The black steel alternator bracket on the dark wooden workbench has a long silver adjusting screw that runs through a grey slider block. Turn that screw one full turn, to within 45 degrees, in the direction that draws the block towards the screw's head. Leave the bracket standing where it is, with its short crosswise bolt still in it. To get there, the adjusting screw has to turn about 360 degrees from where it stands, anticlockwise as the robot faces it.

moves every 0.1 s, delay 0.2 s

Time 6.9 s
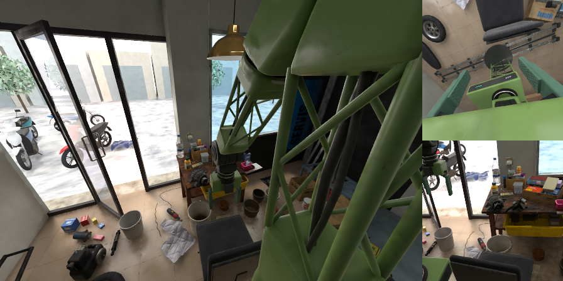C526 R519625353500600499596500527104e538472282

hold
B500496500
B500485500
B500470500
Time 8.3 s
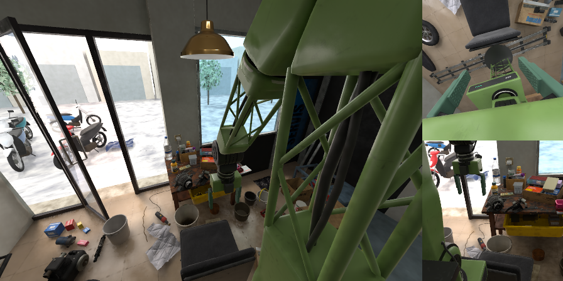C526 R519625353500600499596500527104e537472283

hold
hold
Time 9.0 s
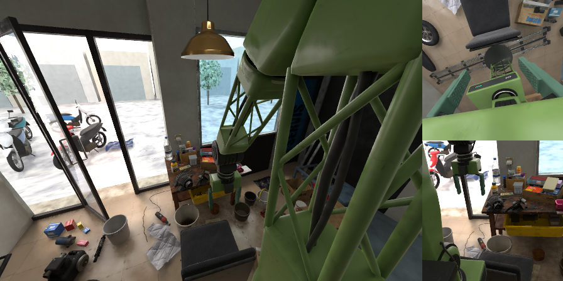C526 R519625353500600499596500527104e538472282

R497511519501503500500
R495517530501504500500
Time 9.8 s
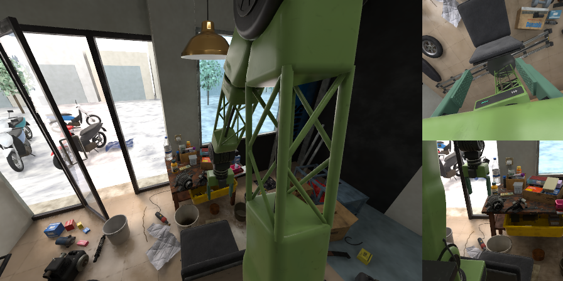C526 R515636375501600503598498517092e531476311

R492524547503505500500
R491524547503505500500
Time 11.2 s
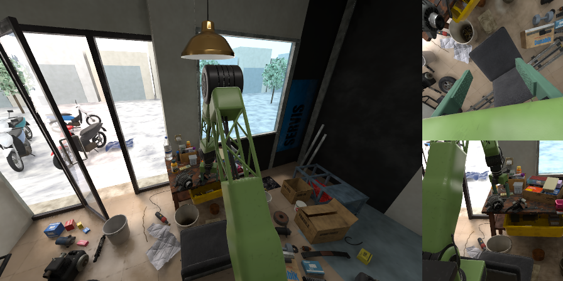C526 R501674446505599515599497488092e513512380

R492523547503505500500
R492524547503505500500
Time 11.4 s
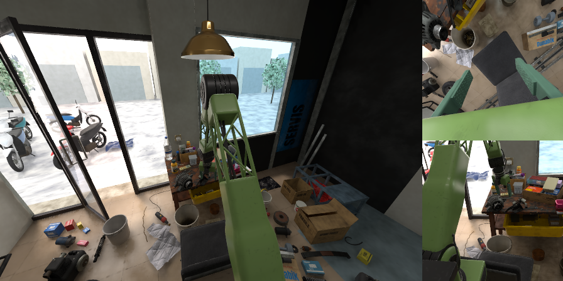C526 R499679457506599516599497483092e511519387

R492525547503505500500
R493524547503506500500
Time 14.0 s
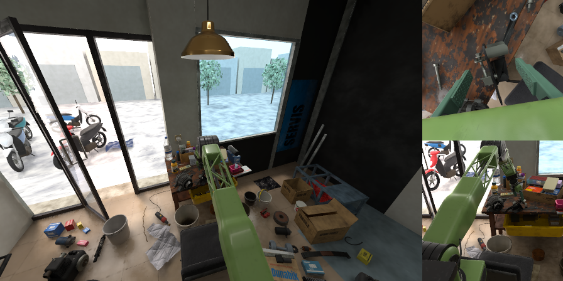C526 R486729541513596526589500455092e500599434

R505516511
R503515506
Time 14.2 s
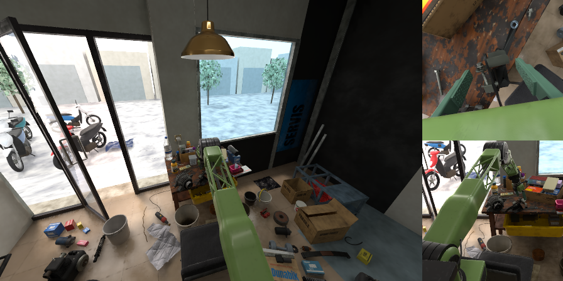C526 R489730546513596526589500455092e502604436

R502510503
R501506501
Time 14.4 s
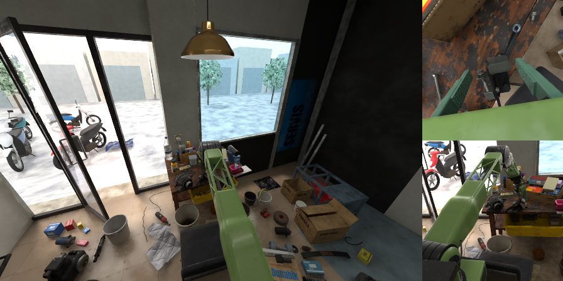C526 R490734548513596526590500455092e503610437

R501502501
R500500501
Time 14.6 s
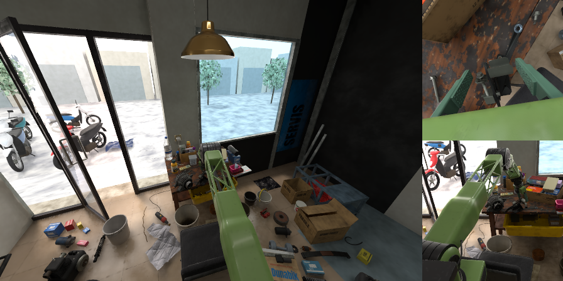C526 R490736549513596526590500455092e503612438

hold
hold
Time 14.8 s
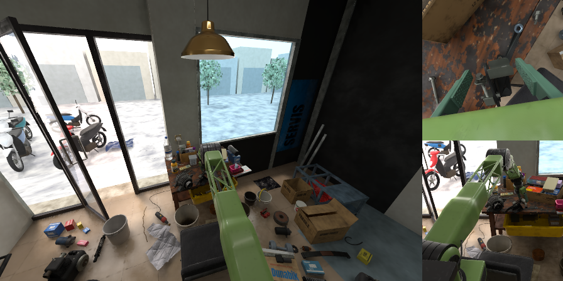C526 R490737549513596526590500455092e504613438

hold
R500500500500500500479
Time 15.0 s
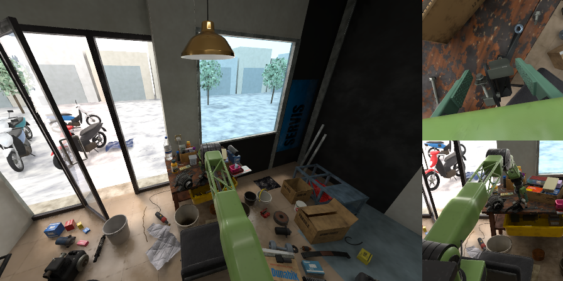C526 R490737549513596526590500455092e504613438

hold
hold
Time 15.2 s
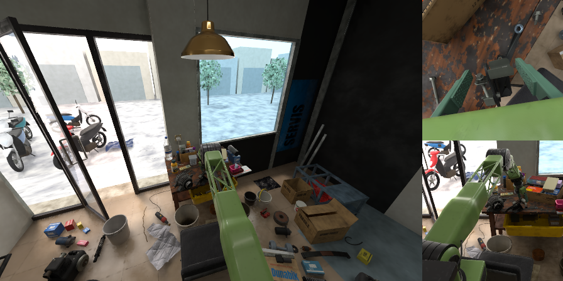C526 R490737549513596526590500455092e503613438

hold
hold
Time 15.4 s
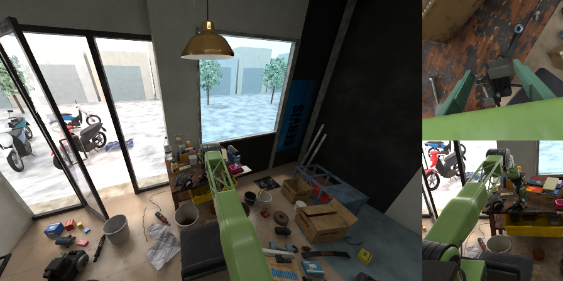C526 R490737549513596526590500455077e503613438

hold
R500500500500500500493
R501503501500500500504
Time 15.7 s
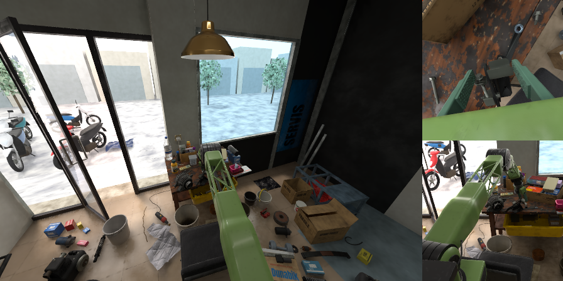C526 R490737549513596526590500455077e503613438

R501506501
R501509502
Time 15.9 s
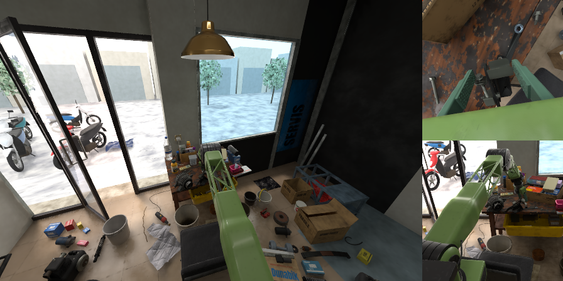C526 R490737549513596526590500455077e503613438

R501512502
R501514502
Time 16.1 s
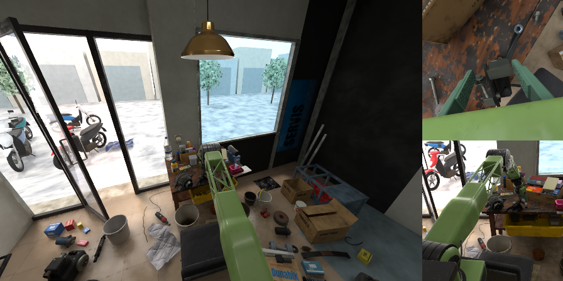C526 R490737550513596526589500455077e503614439

R501516502
R501515502
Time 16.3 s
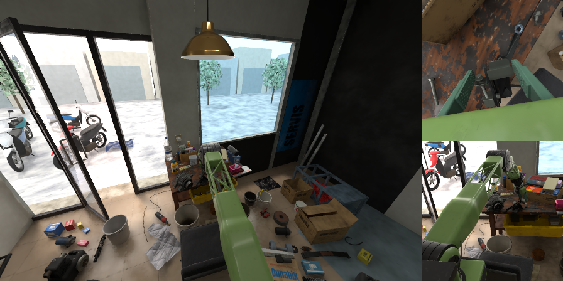C526 R491738550513596526589500455078e503615439

R501516502
R501516502
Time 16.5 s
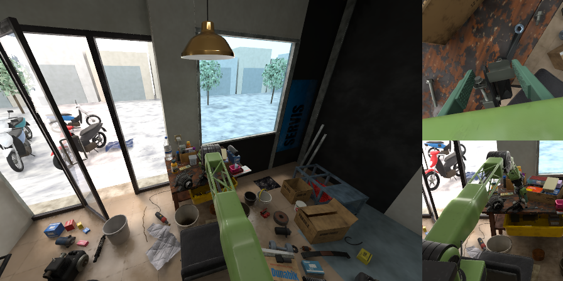C526 R491739550513596526589500455077e504616439

R500514502
R500513502
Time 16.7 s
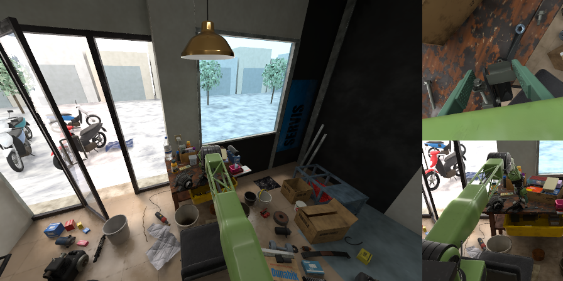C526 R491741551514596526589499455077e504618439

hold
hold
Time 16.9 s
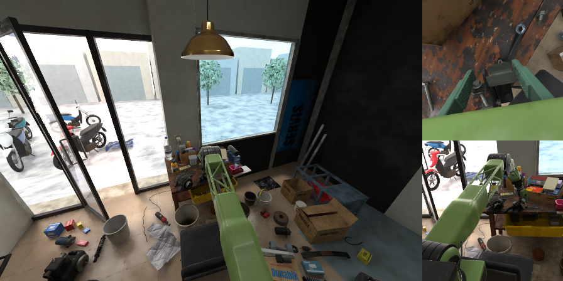C526 R491743551514596526590499456078e504620440

R499508500
hold
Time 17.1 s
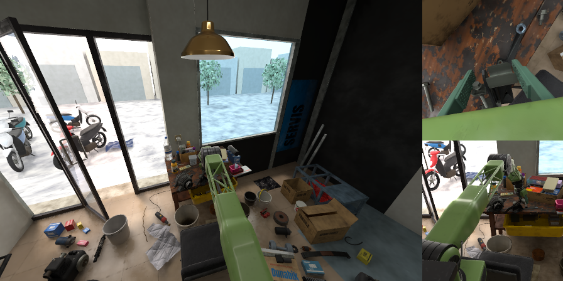C526 R491743551514596525589499455077e504620440

hold
hold
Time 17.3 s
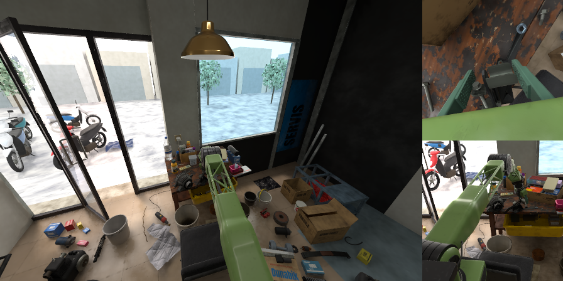C526 R491743551513596526590500456077e504620440

hold
R499506500500500500514
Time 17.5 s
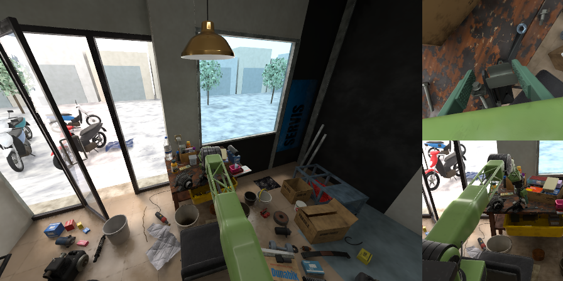C526 R491743551513596526590500456077e504620440

R499505500500501500509
R499504500
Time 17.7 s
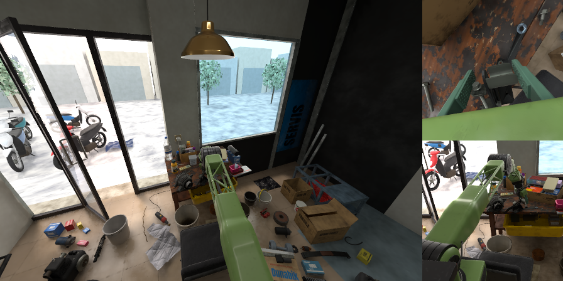C526 R491743551513596526590500456077e504620440

R500499500501500501500
R500497500
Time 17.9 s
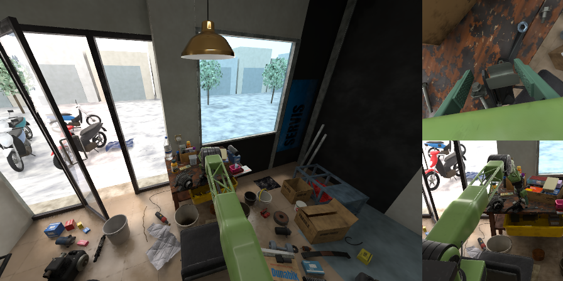C526 R491745551514596525589499455086e504621440

R500498499500500500500
R499492497
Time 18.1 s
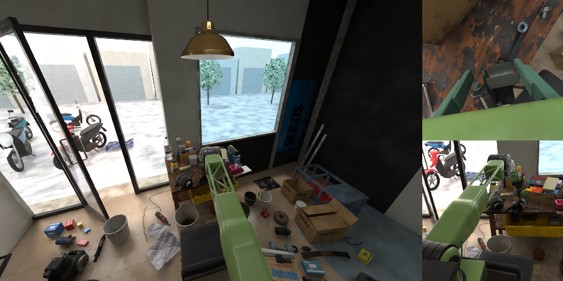C526 R491744551513596526589500455086e504621440

R498484496
R498482496
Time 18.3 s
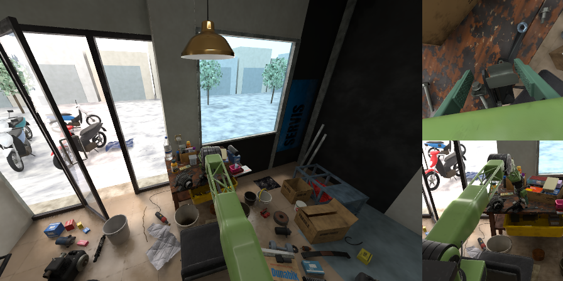C526 R491744551513596526589500455086e504620439

R498487496
R499495497
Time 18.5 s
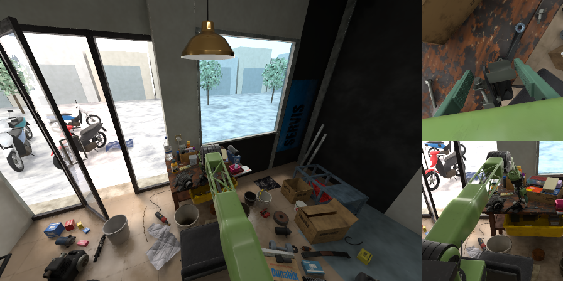C526 R491739550513596526589500455086e504616439

R499498500
hold
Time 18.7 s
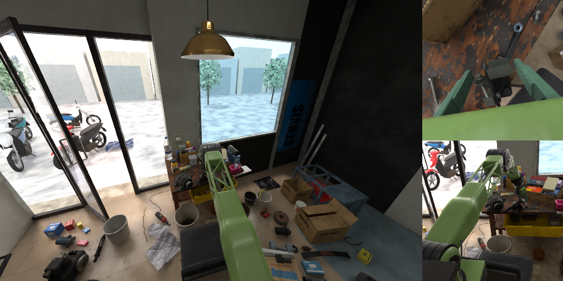C526 R490737549513596526589500455086e503613438

R500500500500500500485
hold
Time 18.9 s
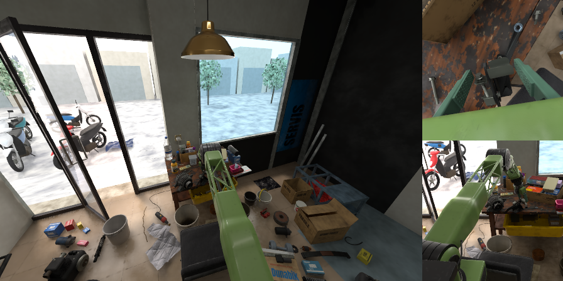C526 R490737549513596526589500455086e503613438

hold
hold
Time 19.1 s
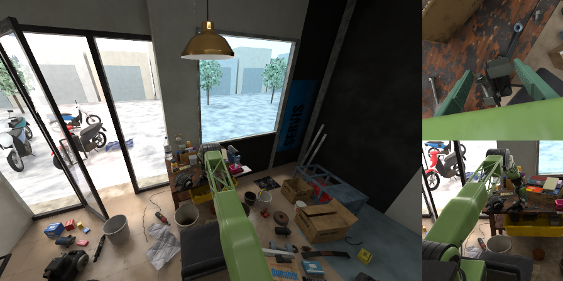C526 R490737549513596526589500455081e503613438

hold
R500500500500500500493
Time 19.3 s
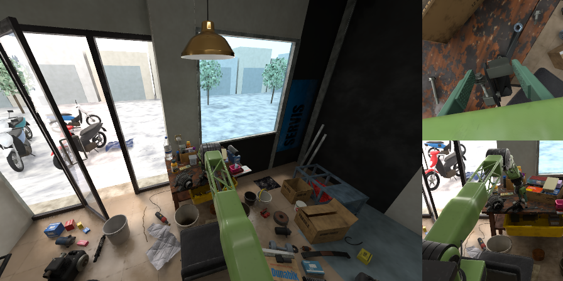C526 R490737549513596526589500455077e503613438

R500502501500500500504
R500505502
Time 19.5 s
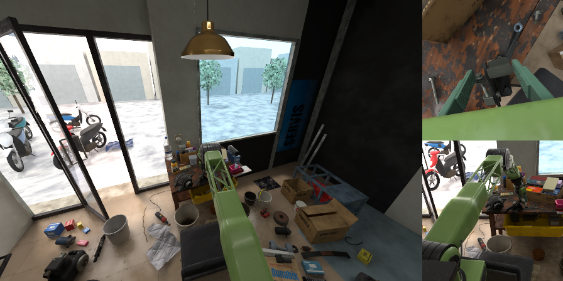C526 R490737549513596526589500455077e503613438

R501508502
R501510502
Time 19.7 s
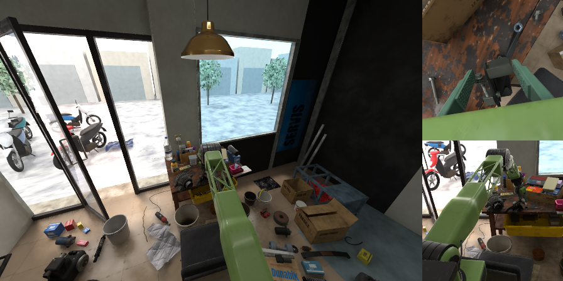C526 R490737549513596526589500455077e503613438

R501512502
R501514502
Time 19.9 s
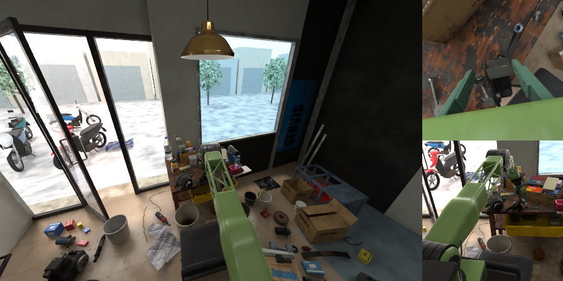C526 R490738550514596526589499455078e503614439

R502514501
R501514502
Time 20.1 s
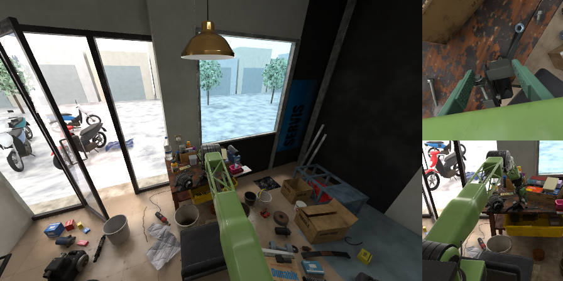C526 R491739550514596526589500455078e503615439

R501513501
R501514502
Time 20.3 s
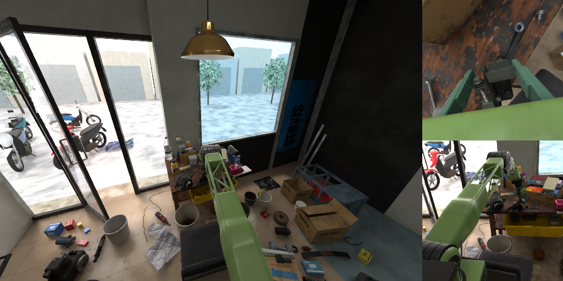C526 R491741550513596526589500455078e504617439

R500513502
R500511501
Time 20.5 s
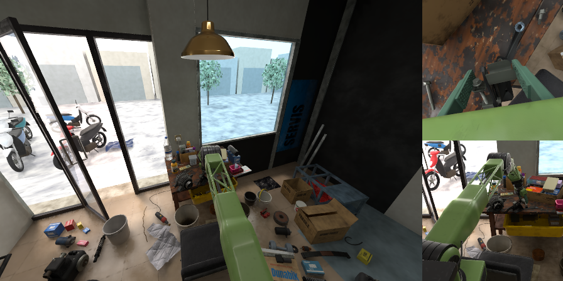C526 R491742551514596526589499455078e504619440

hold
hold
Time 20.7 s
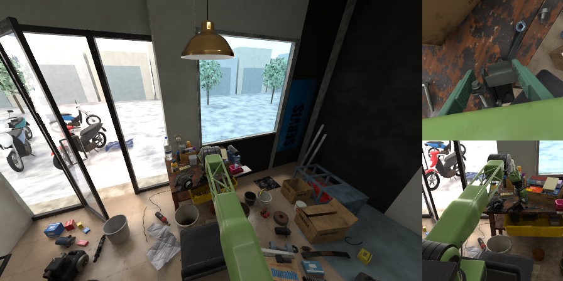C526 R491744551513596526589500455078e504620440

hold
R499504499500500500515
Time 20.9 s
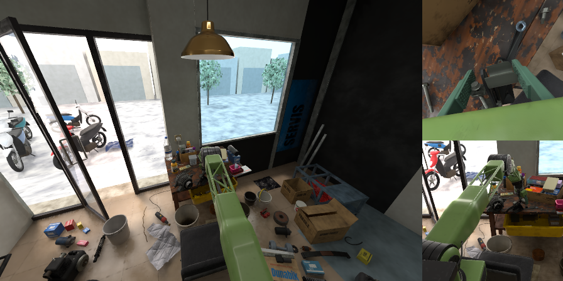C526 R491744551513596526589500455077e504621440

R499503499
R500501500
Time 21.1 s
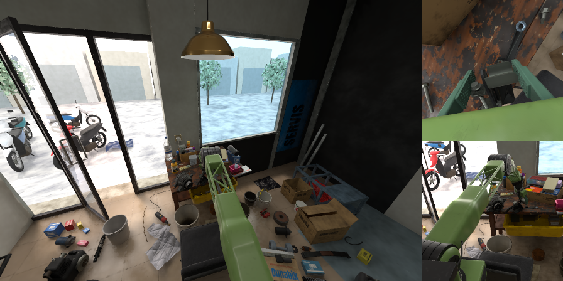C526 R491744551513596526589500455078e504621440

R501498500
hold
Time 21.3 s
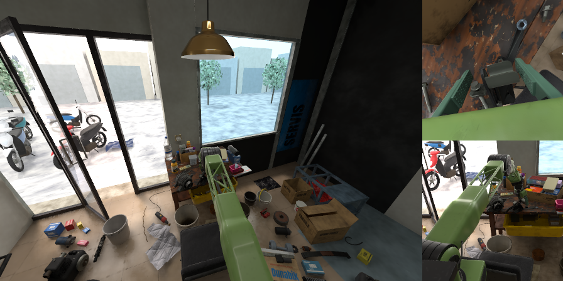C526 R491745551513596526589500455092e504621440

R499498499
R498491497
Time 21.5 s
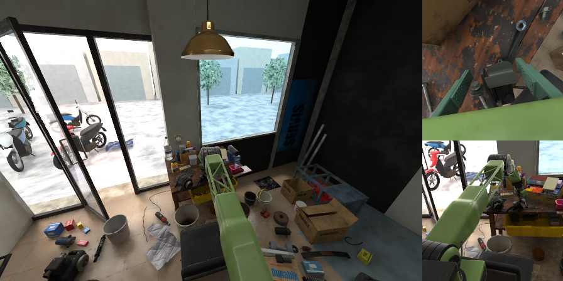C526 R491744551513596526589500455093e504621440

R498482495
R496473492
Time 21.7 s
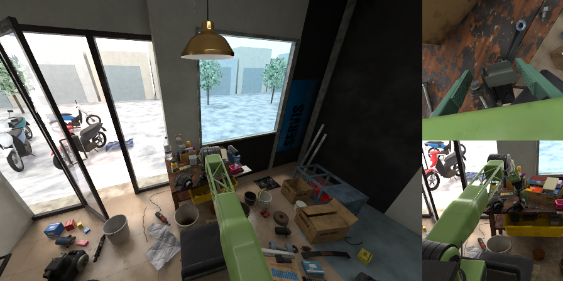C526 R491744550513596526589500455093e504620439

R494466490
R492463486
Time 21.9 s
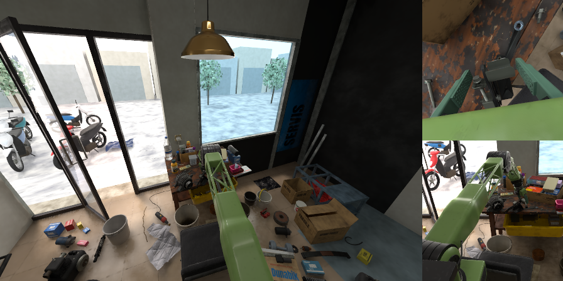C526 R491739549513596526589500455093e503616439

R491464482
R488466478
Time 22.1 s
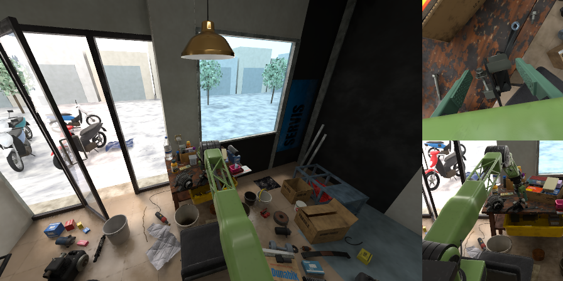C526 R490733547513596526589500455093e503608437

R486470474
R485476470
